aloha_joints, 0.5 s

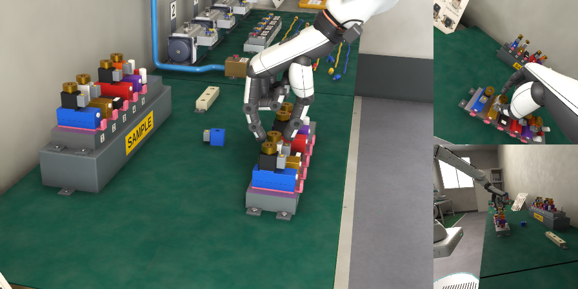R joints -32 -9 127 -43 38 45, 501 223 119, -1 1 -100, 100 2 0, 14, tips 15 42 177, 29 91 179, 9 63 100, -14 58 88, -31 57 79. Torso joints 396. Base. Camera 350 1157 517, 24 -88 -41, -96 -27 2
[-0.562, -0.151, 2.219, -0.747, 0.667, 0.780, 0.10, 0.015, 0.042, 0.177, 0.029, 0.091, 0.179, 0.009, 0.063, 0.100, -0.014, 0.058, 0.088, -0.031, 0.057, 0.079, 0.396, 0.000, 0.000, 0.000]

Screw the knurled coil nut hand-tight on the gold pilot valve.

[-0.561, -0.151, 2.219, -0.746, 0.667, 0.779, 0.00, 0.013, 0.063, 0.175, 0.033, 0.069, 0.175, 0.009, 0.063, 0.100, -0.014, 0.058, 0.088, -0.030, 0.058, 0.079, 0.396, 0.000, 0.000, 0.000]
